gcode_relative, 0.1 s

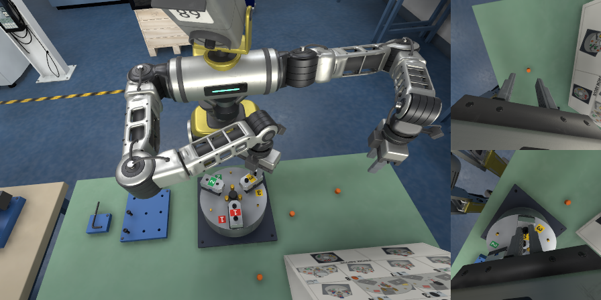R 266 68 148, 1 -1 -100, 63 78 0, 12. L 289 400 181, 0 0 -100, 93 -36 0, 42. Base. Camera 610 -21 757, -59 0 -81, 9 99 -6

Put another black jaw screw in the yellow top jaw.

T1 G91 G1 X0.0 Y0.0 Z0.0 A0.1 B-0.2 C-11.1 S0.0
